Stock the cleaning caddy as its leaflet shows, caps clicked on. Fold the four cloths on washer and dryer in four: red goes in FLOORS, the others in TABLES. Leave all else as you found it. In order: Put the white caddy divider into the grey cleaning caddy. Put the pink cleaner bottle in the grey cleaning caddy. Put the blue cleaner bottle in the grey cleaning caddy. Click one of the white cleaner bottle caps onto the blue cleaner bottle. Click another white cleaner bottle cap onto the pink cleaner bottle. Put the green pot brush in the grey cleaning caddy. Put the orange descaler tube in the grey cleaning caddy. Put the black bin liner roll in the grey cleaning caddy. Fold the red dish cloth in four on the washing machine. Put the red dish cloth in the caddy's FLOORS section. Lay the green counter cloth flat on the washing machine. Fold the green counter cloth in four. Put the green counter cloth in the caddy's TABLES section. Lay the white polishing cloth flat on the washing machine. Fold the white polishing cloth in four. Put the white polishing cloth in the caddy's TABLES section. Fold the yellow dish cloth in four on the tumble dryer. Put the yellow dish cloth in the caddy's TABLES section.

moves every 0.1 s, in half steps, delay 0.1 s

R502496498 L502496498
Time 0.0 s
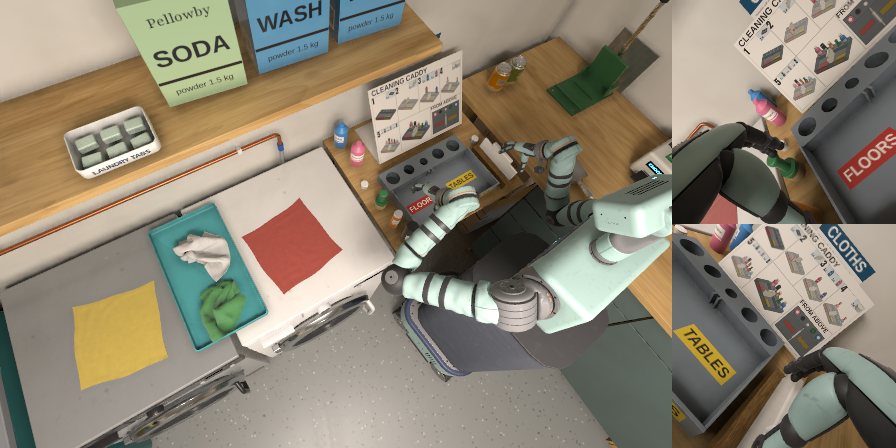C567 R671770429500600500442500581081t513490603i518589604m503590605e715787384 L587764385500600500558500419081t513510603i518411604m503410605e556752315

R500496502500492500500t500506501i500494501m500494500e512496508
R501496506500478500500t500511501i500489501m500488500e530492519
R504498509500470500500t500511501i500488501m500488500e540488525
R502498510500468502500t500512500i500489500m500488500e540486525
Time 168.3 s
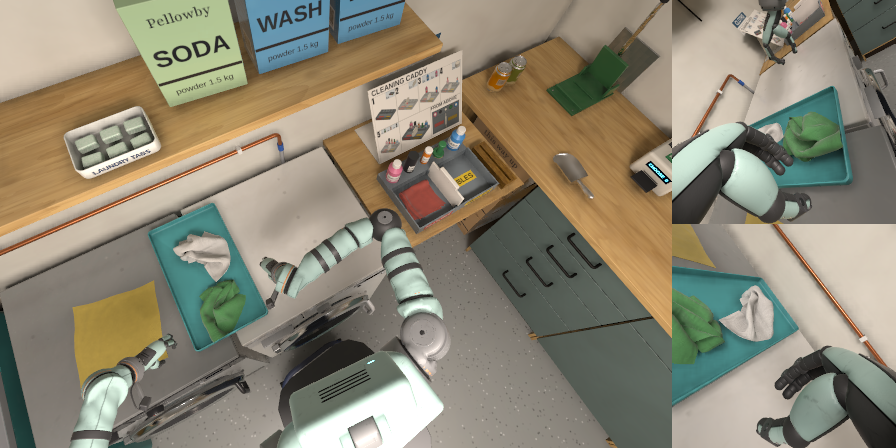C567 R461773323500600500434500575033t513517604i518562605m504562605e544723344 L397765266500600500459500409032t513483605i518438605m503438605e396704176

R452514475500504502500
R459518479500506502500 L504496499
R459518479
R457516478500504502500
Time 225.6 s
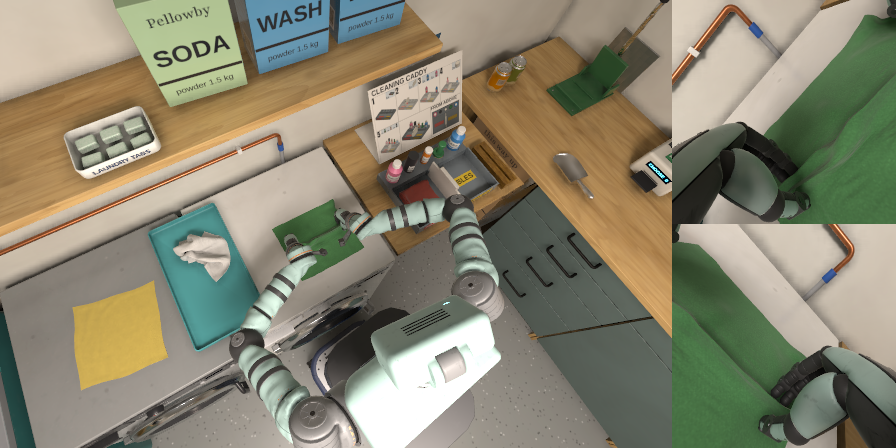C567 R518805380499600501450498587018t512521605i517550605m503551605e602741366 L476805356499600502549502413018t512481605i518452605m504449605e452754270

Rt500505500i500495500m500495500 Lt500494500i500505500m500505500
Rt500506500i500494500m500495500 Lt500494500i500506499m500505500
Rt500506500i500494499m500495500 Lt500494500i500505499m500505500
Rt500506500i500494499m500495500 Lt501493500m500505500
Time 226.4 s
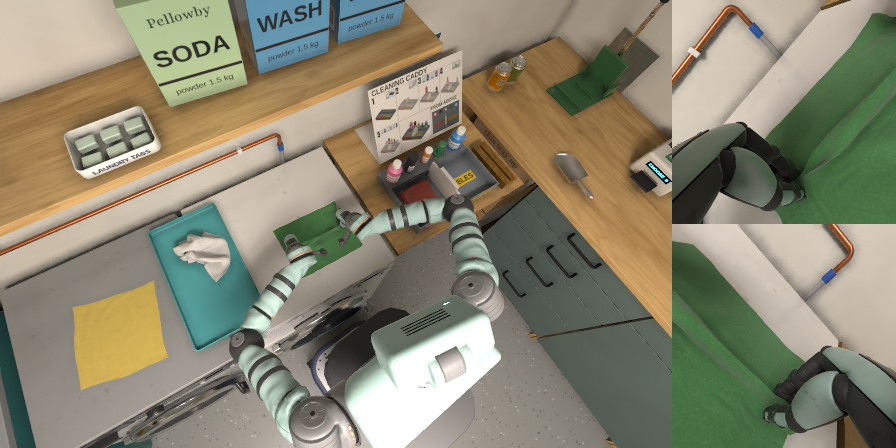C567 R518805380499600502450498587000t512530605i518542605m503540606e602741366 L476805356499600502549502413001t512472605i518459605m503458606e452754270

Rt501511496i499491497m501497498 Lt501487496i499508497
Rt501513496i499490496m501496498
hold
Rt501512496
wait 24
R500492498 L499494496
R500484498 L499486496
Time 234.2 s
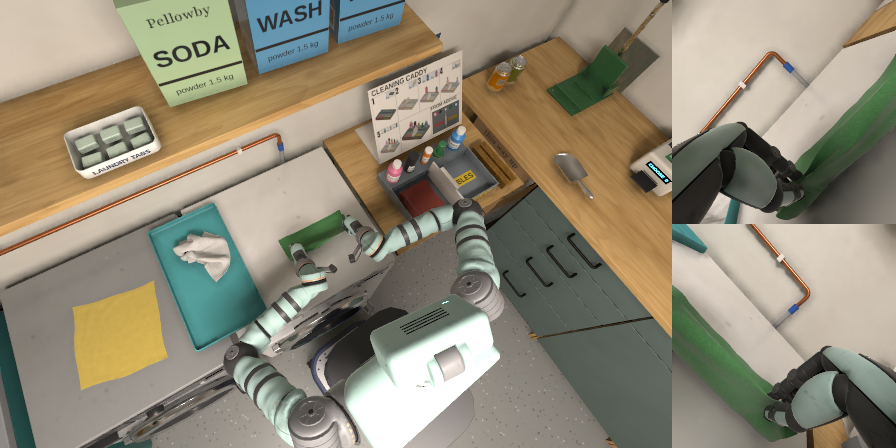C567 R523796372484595528453468582000t513531605i519541605m504540605e610744363 L481796348484595527547532418000t512472605i519461604m503459606e449759261

R512516477507500505500 L510516478509500504500
R510516478509500504500 L510516480509500504500
R510516478509500504500 L512516479509500504500
R512516479507500505500 L512514479507500505500
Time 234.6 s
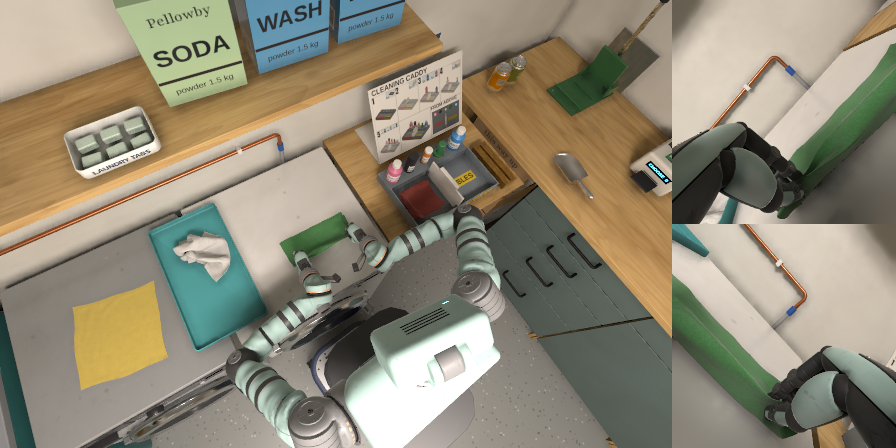C567 R525800368481592533454461580000t513531605i519541605m504540605e612749360 L483800344481592534546539420000t512472605i519461604m503459606e450763257

R508508486505500503500e501508494 L508508486
hold
hold
hold
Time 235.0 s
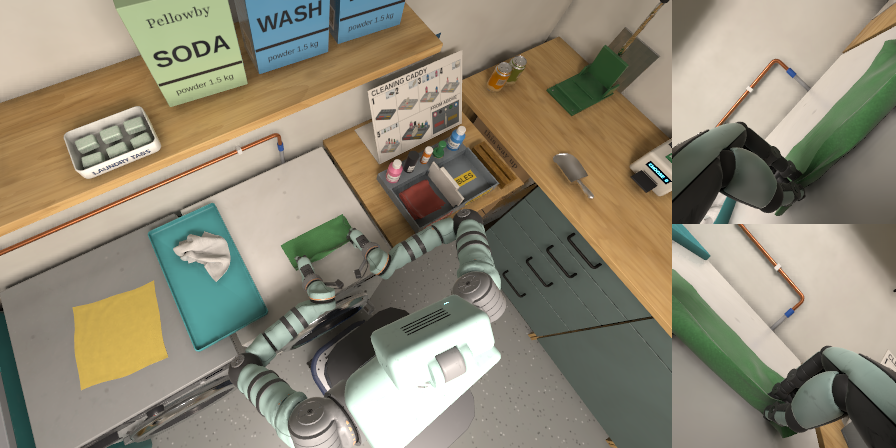C567 R527802366479591537455457578000t513531605i519541605m504540605e613751359 L485802342479591536545542421000t512472605i519461604m503459606e451765255

hold
hold
L499496496502500500500
R502498500
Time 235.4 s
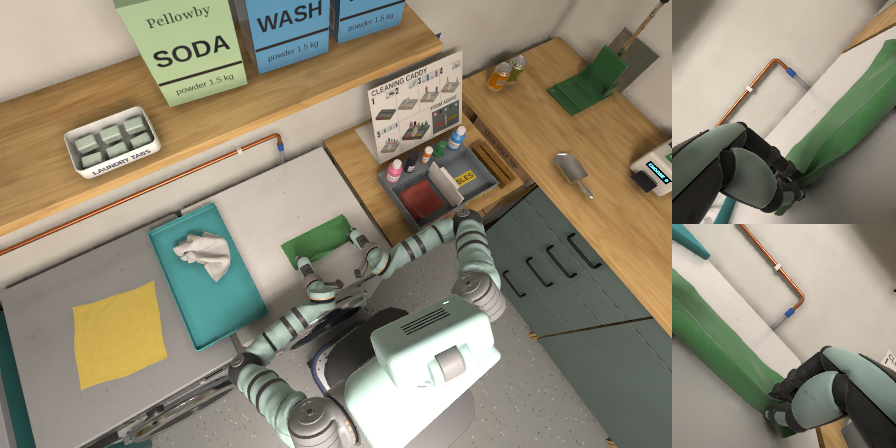C567 R527802366479591537455458578000t513531605i519541605m504540605e613751359 L484802342479591536545542421000t512472605i519461604m503459606e451765255

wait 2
R500496498
hold
Rt501510497i498495498m500498499 Lt501489497i498504498m501502498
Rt500501498i499504500m499507500 Lt501497499i500493502m500494500
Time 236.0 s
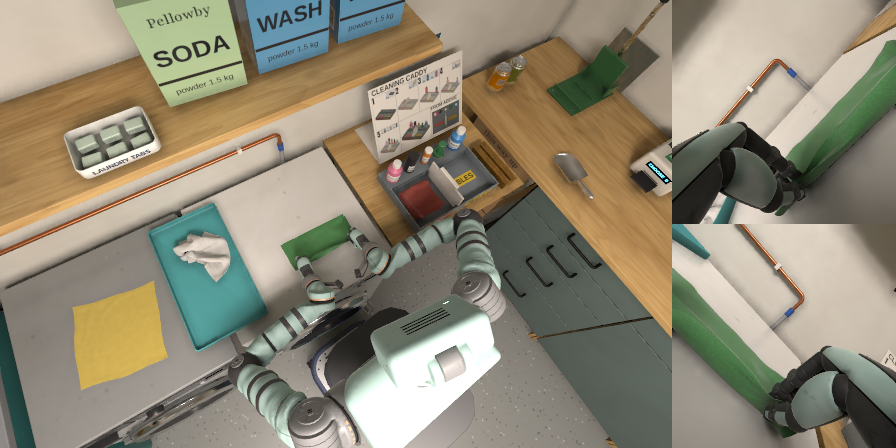C567 R527802366479591537455458578000t513530605i519541605m504540605e613751359 L484802342479590537545543421000t512472605i519461604m503458606e451765255

Rt500491499i499516501m500514500 Lt501506500i500484502m500484500
Rt500487500i500519501m500516500 Lt500510500i500482501m500486500
Ri499517500m500512500 Lt500511500i499484499m500487499
Ri499508499m500510500 Lm500493500
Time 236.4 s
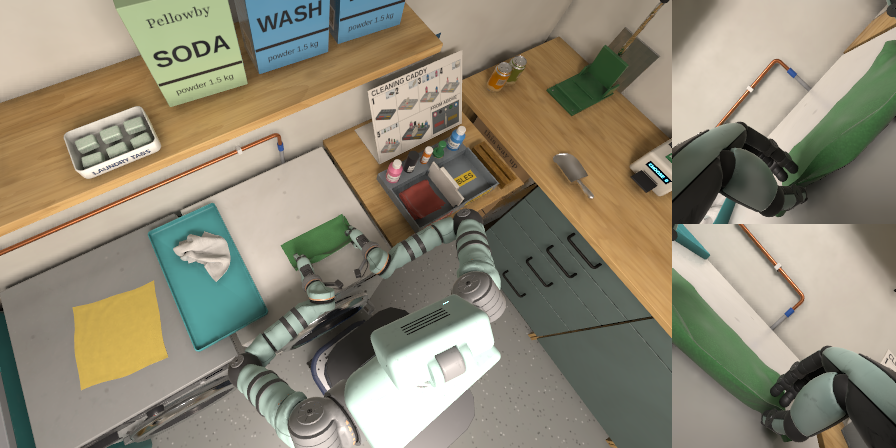C567 R527802366479591537455458578020t513522604i519556606m503553605e613751359 L484802342479590537545543421020t513478605i518446606m503445606e451765255

Rm500506500 Li500496499
Rt500499500
Lm500499500
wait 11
R504492489 L506492491
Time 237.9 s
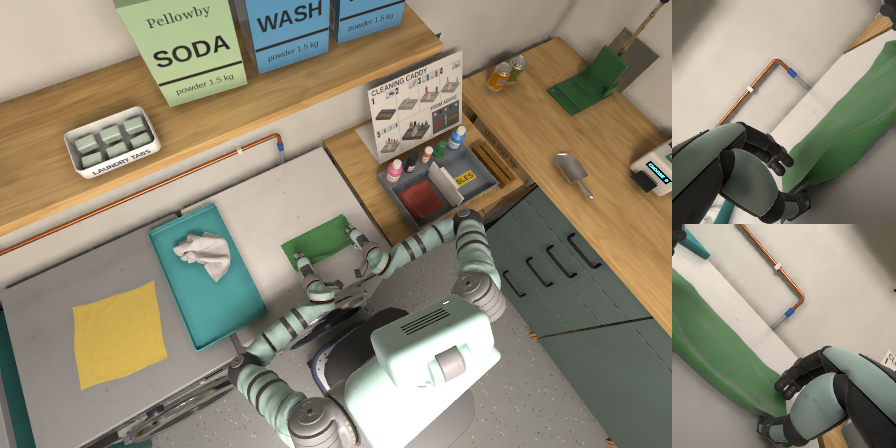C567 R527802366479591537455458578030t513518605i518560605m503561605e613751359 L484802342479590537545543421030t513482604i518440605m503439605e451765255

R511486482 L511486482
R512484479 L510482478
R512484477 L510484478
R512484477 L512484479e499504496
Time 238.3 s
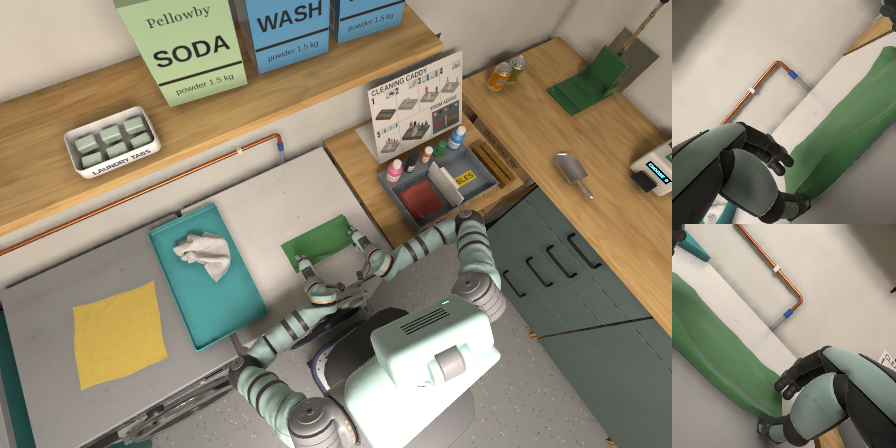C567 R528800363479591537455458578030t513518605i518560605m503561605e615752358 L486800339479590537545543421030t513482604i518440605m503439605e451766253

R509482482500498500500 L510482480e497500496
R500476490497488496500 L499476482496506499500
R493468495493476493500e503442528 L486468482491514496500
R489466496490472492500e504430532 L482464483489516496500
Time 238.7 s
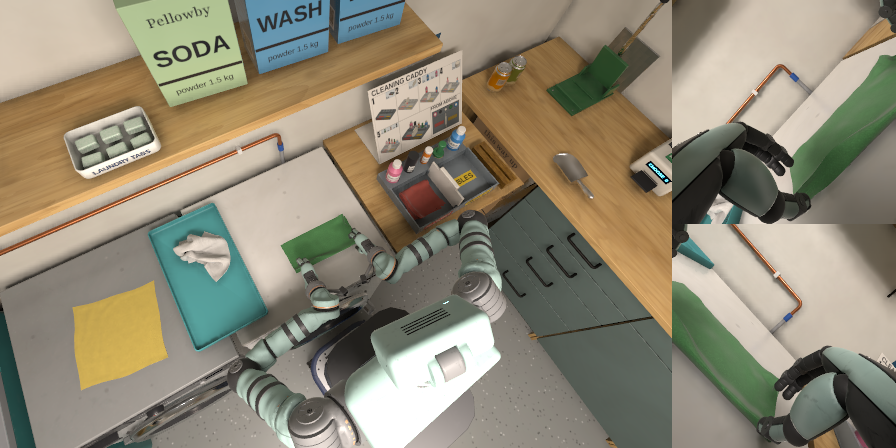C567 R530797360478591535451459577030t513518605i518560605m503561605e617750358 L487796335480591536544541420030t513482604i518440605m503439605e449765251

R487464498490472492500e505430526 L480462483489516496500
R487462498490470492500 L482460483489516496500
R489464498490470492500 L484462483489516494500
R489466498490470492500 L483462485489516494500
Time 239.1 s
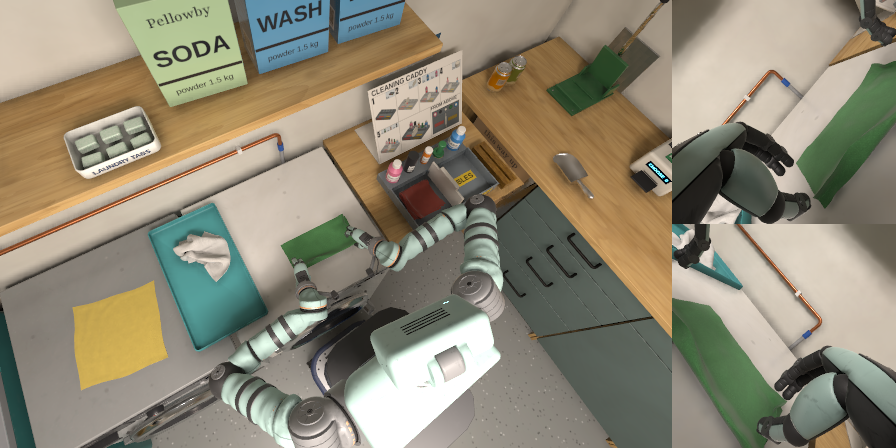C567 R527790359478595523433468567030t513518605i518560605m503561605e618735364 L483789331487594530534533412030t513482604i518440605m503439605e440756248

R487466498492470491500 L483462485489516496500
R482474501494470491500 L481470485491518498500
R478484502498470492500 L479478486494520499500
R476490503499468494500 L477482486496522501500
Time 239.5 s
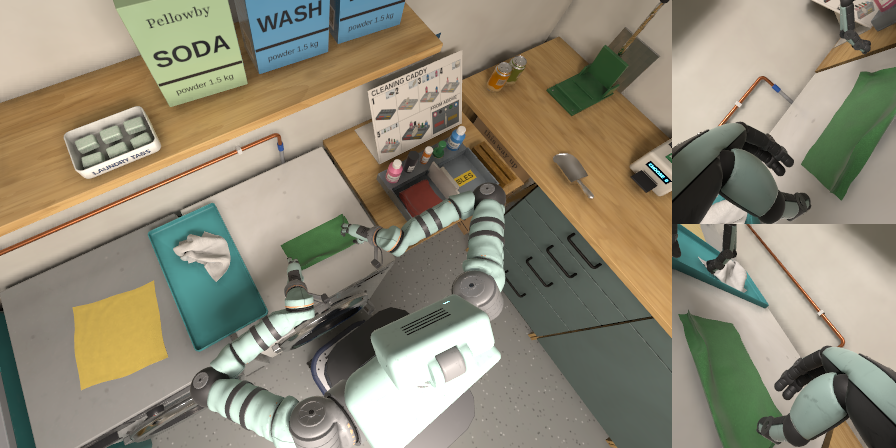C567 R524784359480597513417477551030t513518605i518560605m503561605e618723366 L480782328493597524523525406030t513482604i518440605m503439605e433745245

R474490503499468494500 L477484486496524501500
R476490503501468494500 L479484486494522501500
R476490503501468494500 L479482488494522501500
R476488503498468492500 L479482488494522499500
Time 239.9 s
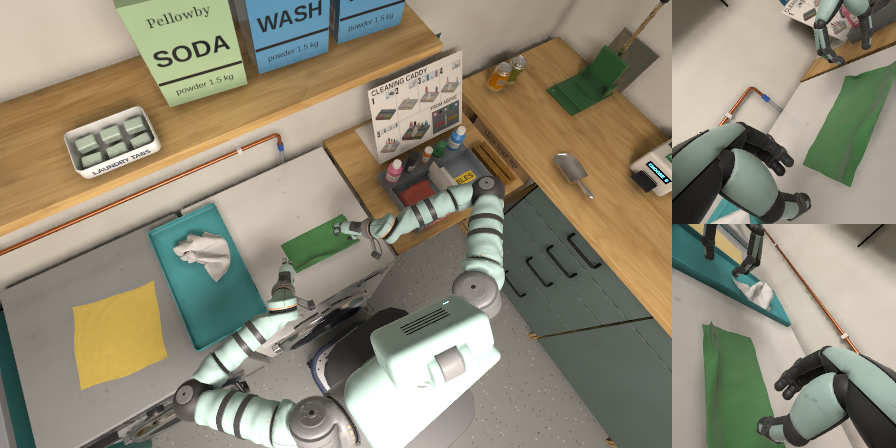C567 R519782360483598508406481529030t513518605i518560605m503561605e615716368 L475779325497598521506522403030t513482604i518440605m503439605e427735238

R476488503498468492500e457448508 L479484486494522499500
R476490503499468494500e448440506 L479484486496522501500
R476490503499468494500e444436503 L479484488496522501500
R475490499499468494500e428426496 L479482488494522499500e493450487
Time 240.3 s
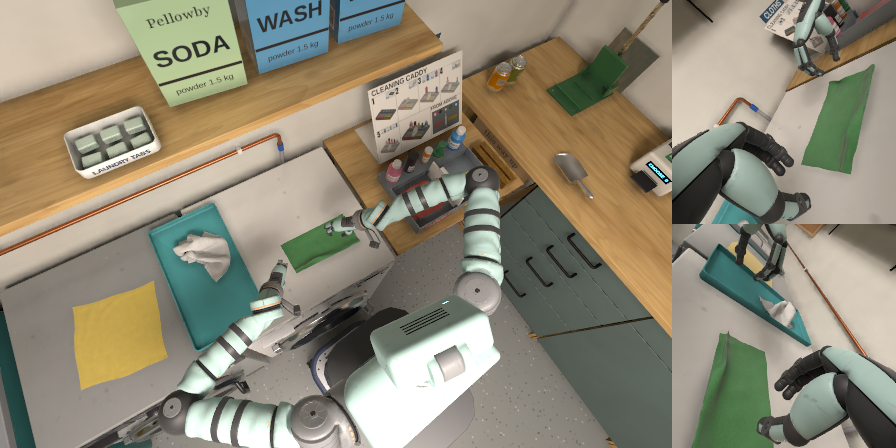C567 R513781361487599503401486506030t513518605i518560605m503561605e606706370 L470776323500598518489518402030t513482604i518440605m503439605e424725232

R476496492499470494500e386392478 L482484489496520499500e498454490
R474488505503474495500e359376456 L482482489496520501500
R480486512503474495500e371404446 L481486485494520501500
R481488506500470492500e395446451 L479484486494522501500
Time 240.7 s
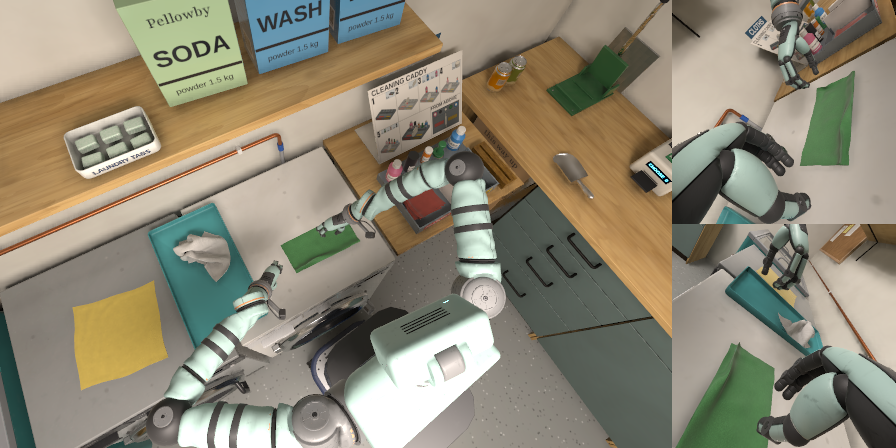C567 R507779361490599501402490483030t513518605i518560605m503561605e584684365 L466772320502599514474514405030t513482604i518440605m503439605e423715229

R480490502500468490500e422478464 L481482487496522501500
R480490502500468492500e445498478 L482482489496522501500
R480492504499468494500e457510486 L482484489494524501500
R484492503499476494500e470512492 L488484492496518501500
